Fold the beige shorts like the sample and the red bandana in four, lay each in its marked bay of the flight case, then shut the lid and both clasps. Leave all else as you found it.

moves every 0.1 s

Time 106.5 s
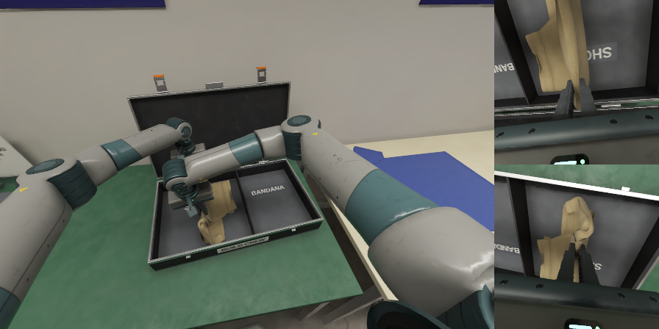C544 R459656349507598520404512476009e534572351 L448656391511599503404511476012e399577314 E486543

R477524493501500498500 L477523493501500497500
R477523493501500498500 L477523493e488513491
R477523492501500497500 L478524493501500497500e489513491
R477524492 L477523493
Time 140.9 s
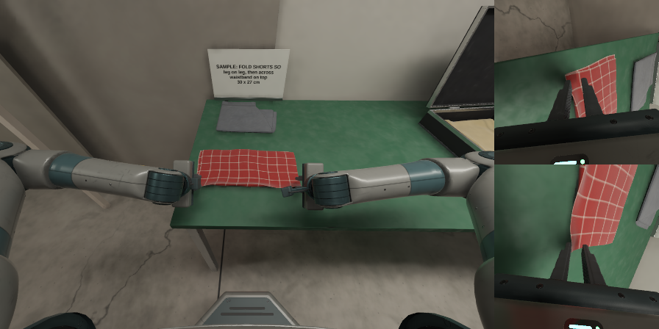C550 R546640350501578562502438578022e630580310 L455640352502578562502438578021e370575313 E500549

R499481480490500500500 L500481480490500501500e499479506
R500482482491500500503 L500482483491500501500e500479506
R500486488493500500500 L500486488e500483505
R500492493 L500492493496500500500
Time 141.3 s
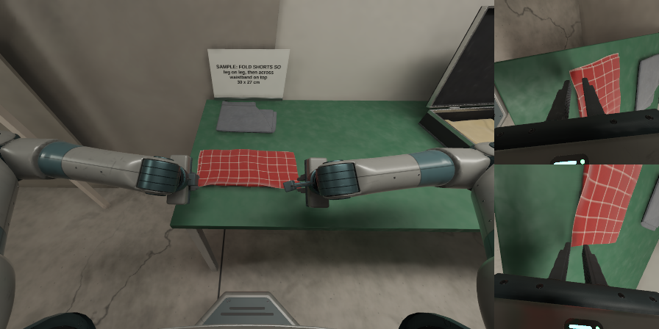C550 R546635345501584554502446584025e630575312 L455635347501584554502446584024e370569315 E500549

hold
hold
hold
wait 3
R500498501 L501498500500499500500
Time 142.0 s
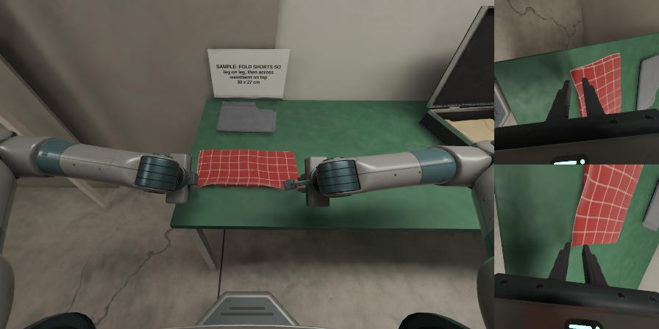C550 R546634344501585553502447585025e630574312 L455634346501585553502447585024e370568315 E500549

R500496504499498499500 L502497500500498499500
R499492510498496499500 L503494500499496498500
R499489516496494498503 L505491499498495498503
R497485522494492497500 L508487499497492497500
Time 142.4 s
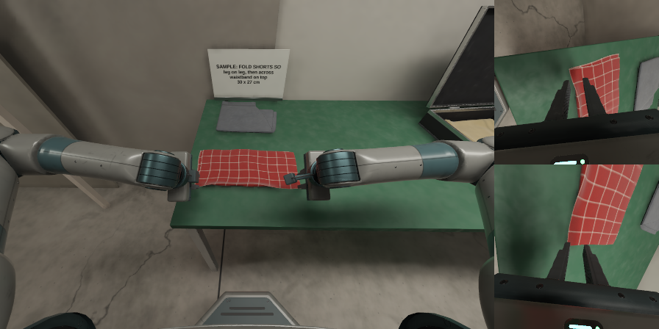C550 R546632348500586551497449586028e630572312 L456632347501586552498448586027e371568316 E500549

R497482528493490496500 L510484499496490495503
R495478534491487495500e496468510 L513482500495487494500
R494476539490484495505 L515480500494485493503
R491474542489482494500 L518479501494484492500
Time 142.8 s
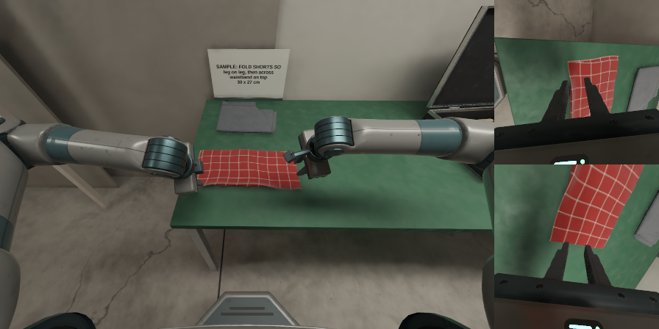C550 R545626359499591542482459589033e629563315 L460627347500588547482454587033e375565319 E500549

R490475542488482494503 L519480500494483492503
R489478540488481494500 L519482501493482491500
R488481537488481494503 L520484501493482491503
R487485533488481493500 L520487502493481491500
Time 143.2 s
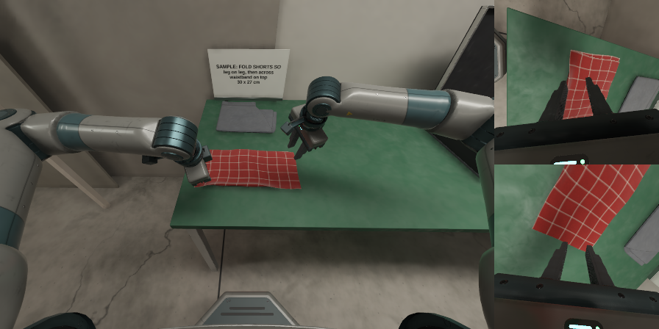C550 R541620372498596528461473588039e623555320 L466621347500592540461463585039e381564324 E500549

R486488529489481493500 L521490501493482491500
R485492524490480494500 L521494502494481492500
R484495521492479496500 L521497502495480492500
R483498519493479497500 L522499502496480493500
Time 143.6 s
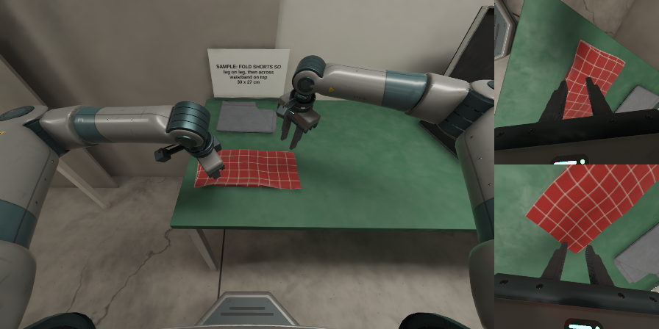C550 R537617380499599517441486580039e613551327 L473619348500594534441473576039e388564328 E500549

R481501518494478498503 L522501503497479493503
R479503517495478499500 L523503504498479494500
R477504516495478499500 L522504504498479494500e524508510
R475506516496478499500 L523505505498479494500e524500511
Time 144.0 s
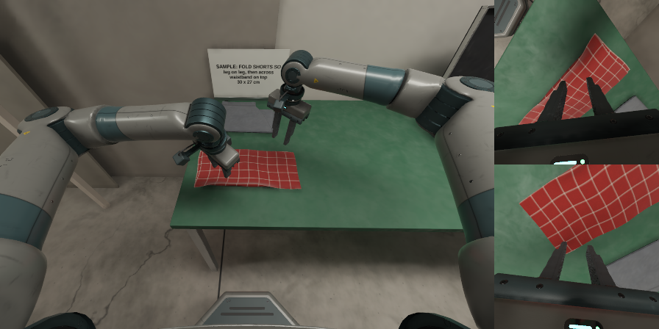C550 R530619385498600510423492564042e604552331 L480621349499595531424480561042e396567331 E500549

R473507515496478499500 L523506504497479494500e521495510
R472510514496478499500 L523508505497479493500e522496509
R470511512495478499503 L523509506498479493503
R469514511495478499500 L524512506498479493500
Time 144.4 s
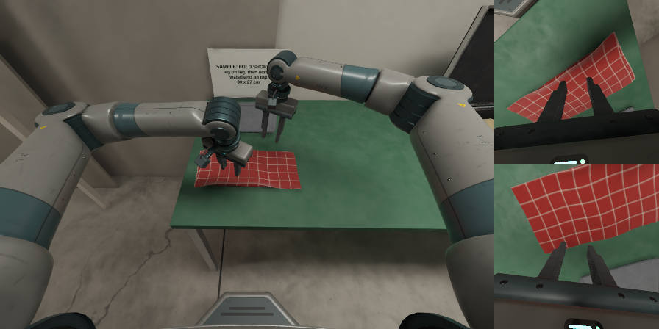C550 R522621390497600504412496546045e593553336 L486623351499596528412486545042e403566334 E500549

R467515510495478499500 L524513506498479494500
R467518508496478499500 L524515506498479494500
R467519506496479499500 L523516506498480494500
R469520504496481499500 L522517505498482494500
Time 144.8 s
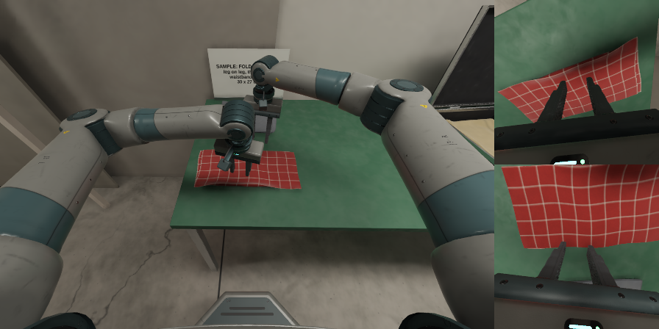C550 R511628393498600497402499521045e579556339 L495628354499597525402494521045e410571336 E500549

R472518502497483499500 L519516505498484495500
R476517501498486500500 L516514504499487496500
R481514500498489500500 L513512503499489497500
R486510499499492500500 L510509502500492497500
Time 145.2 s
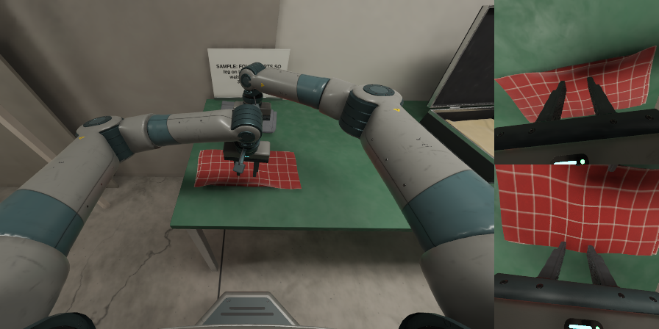C550 R504633394499600494400500507045e568559340 L499633355500597523400498507045e416576336 E500549

R491506499499494500500 L507506501
R495503499 L504503500500497499500
hold
hold
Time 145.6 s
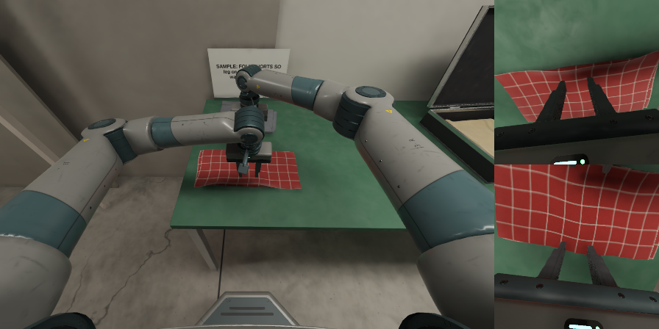C550 R501635394500600493400500502045e564561341 L501634355500597522400500503045e417578336 E500549

L500499499
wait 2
R500501498 L500501499
R500503498500500500503 L500503499
R500508498 L500507499
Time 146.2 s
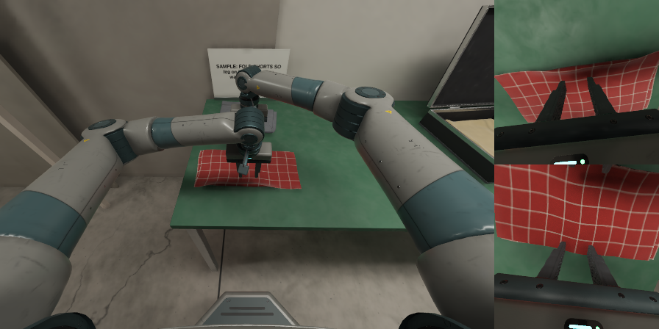C550 R501635394500600493400500502048e564561341 L501635355500597522400500502045e417578336 E500549

R500511498 L500511499500500500503
R500514497 L500514499
R500515497 L500515498
R499515497 L500515498
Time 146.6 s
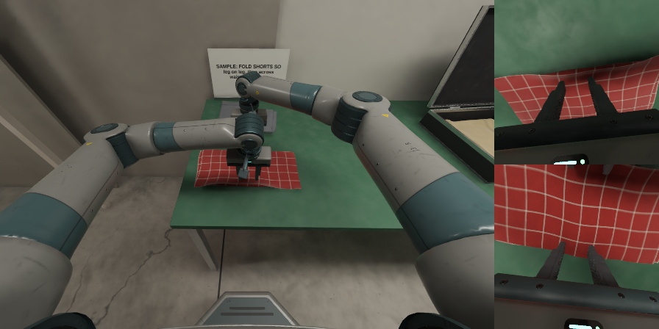C550 R501640393500600492400500502048e564563340 L501640355500598522400499502048e417581335 E500549

R499515497 L501514499
R499515497501500500503 L501515499
R500515497 L500514499
R500513498 L500512498
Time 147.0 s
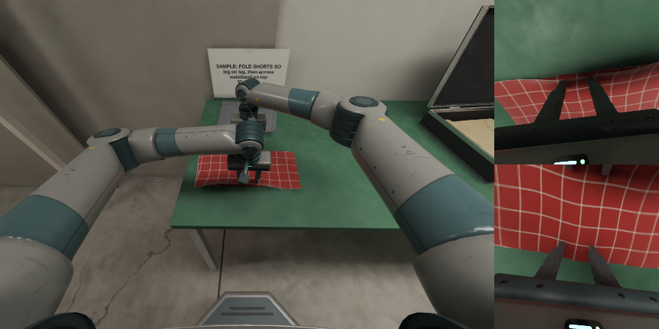C550 R501645393500600493400500502051e564566340 L501644355500598522400500502048e417584334 E500549

R500509498 L500508499
L500505499
R500503499500500500497
R500503499500500500496 L500502499
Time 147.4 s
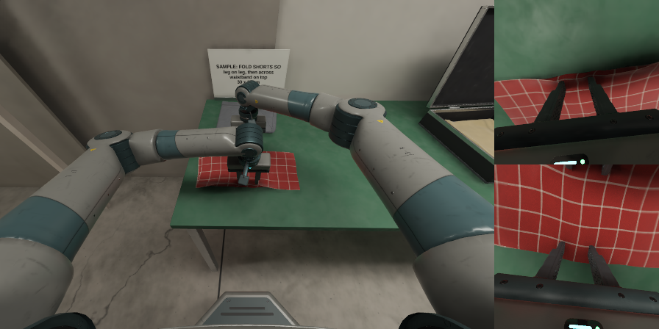C550 R501646393500600494400500502047e563567340 L501646356500597523400500502048e417585334 E500549

hold
hold
R500503499499500500503
hold
hold
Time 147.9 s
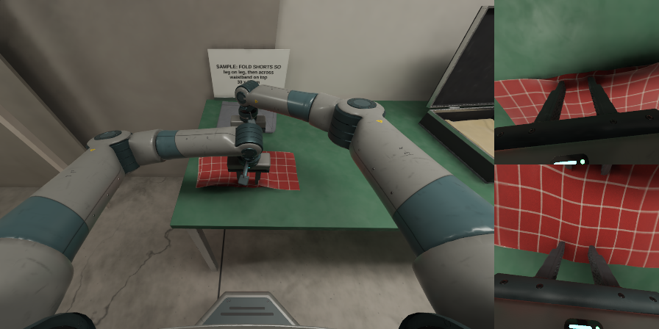C550 R501646393500600493400500502050e563567340 L501646356501597523400500502048e417585334 E500549

hold
hold
R501503499500500500493 L500502499500500500495
hold
hold
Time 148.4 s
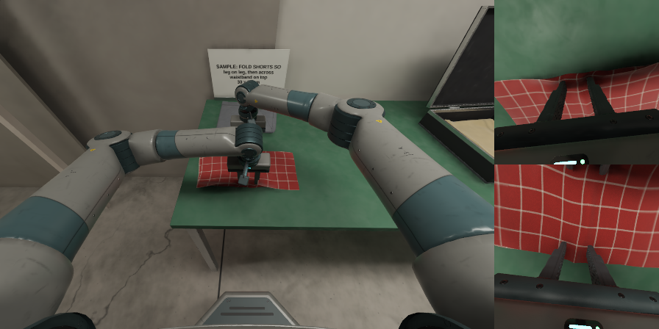C550 R501646393500600493400500502043e563567340 L501646356501597523400500502043e416585334 E500549

hold
R501503499500500500495 L500502499500500501495
hold
hold
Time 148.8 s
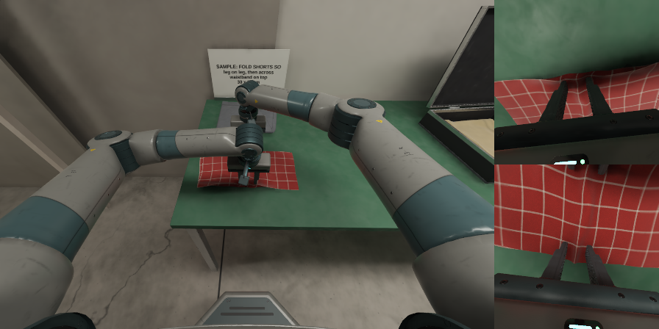C550 R501646393500600493400500502039e563567340 L501646356500597523400500502039e417585334 E500549

hold
R501503498500500500495 L499502499499500500495
hold
hold
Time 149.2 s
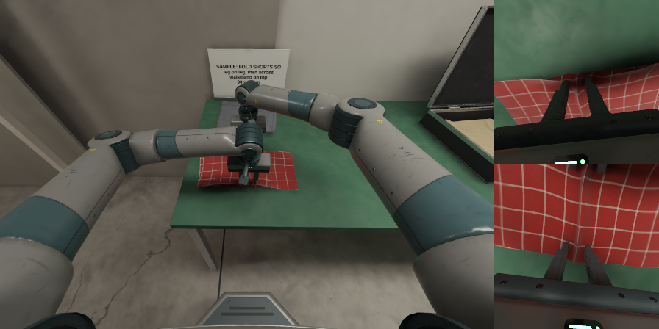C550 R501646393500600494400500502034e563567340 L501646356501597522400500502034e417585334 E500549

hold
R500503499499500500494 L500502499500500500494
hold
R500503499499500500495 L500502499500501500495
